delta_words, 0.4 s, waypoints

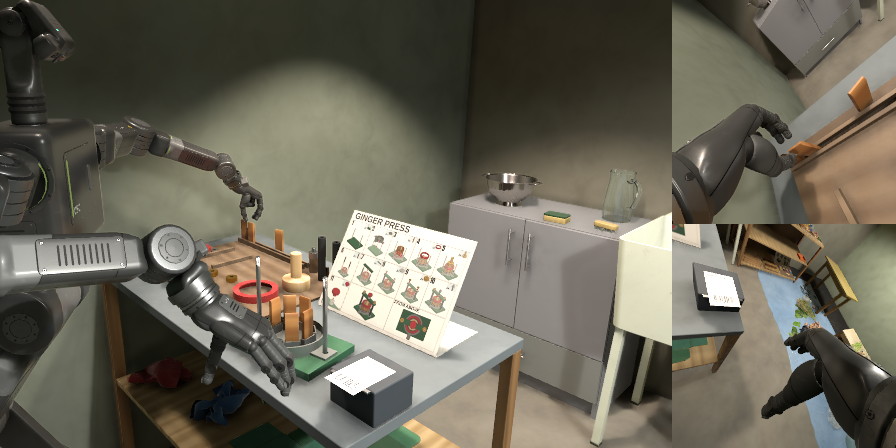R -127 443 704, 0 100 0, 100 0 -4, 96, tips 15 -12 123, 21 106 124, 4 106 125, -13 107 122, -28 104 102. L -298 519 1854, -9 99 11, -75 0 -67, 23, tips 15 -28 125, 23 -66 126, 6 -66 125, -10 -40 66, -21 -39 59. Base. Camera 1434, 0 28 96, 100 -1 0

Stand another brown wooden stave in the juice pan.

R right 0t500500500 L right 3 down 29 near 2 tipaway 0 close 1t500500500i500500500m500500500r500500500l500500500 B500500500
